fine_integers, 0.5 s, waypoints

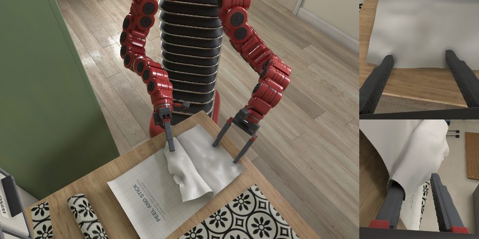R 650 50 844, 90 37 -24, 22 8 97, 36. L 608 230 815, 61 -40 -68, -55 -84 0, 80. Camera 1039 149 1595, -56 -11 -82, -19 98 0
65017,4995,84401,11458,16954,13424,3565,60826,23009,81509,25752,-7718,11205,7979

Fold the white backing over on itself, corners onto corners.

67481,1843,84022,12205,16291,12524,657,60773,22961,80510,25860,-7857,10948,8000
